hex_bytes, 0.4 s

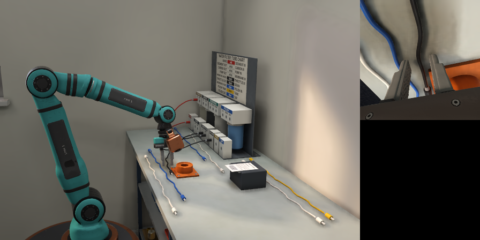R -57 603 1643, 6 97 -24, 97 0 25, 29. Camera 623, 0 24 97, 100 0 0

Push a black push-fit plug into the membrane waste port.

80D7FA816800800800FF5
